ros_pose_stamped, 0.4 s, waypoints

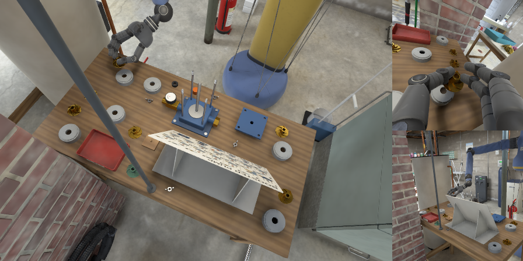R 971 -426 139, 86 -29 -42, -16 -93 32, 15, tips 0 -18 176, 15 23 178, -15 16 179. Base. Camera 1378 186 900, -37 -19 -91, -55 83 6
pose: {position: {x: 0.9706, y: -0.4260, z: 0.1395}, orientation: {x: 0.843, y: 0.011, z: 0.507, w: 0.180}}
gripper: {position: 0.0151}
thumb: {thumb_x: 0.0000, thumb_y: -0.0179, thumb_z: 0.1765}
index: {index_x: 0.0152, index_y: 0.0234, index_z: 0.1779}
middle: {middle_x: -0.0152, middle_y: 0.0159, middle_z: 0.1786}
base: {forward: 0.0000, left: 0.0000, turn_left: 0.000}

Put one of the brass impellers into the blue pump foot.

pose: {position: {x: 0.9635, y: -0.2864, z: 0.2227}, orientation: {x: 0.844, y: -0.026, z: 0.491, w: 0.212}}
gripper: {position: 0.0004}
thumb: {thumb_x: 0.0000, thumb_y: -0.0105, thumb_z: 0.1741}
index: {index_x: 0.0152, index_y: 0.0230, index_z: 0.1775}
middle: {middle_x: -0.0152, middle_y: 0.0036, middle_z: 0.1737}
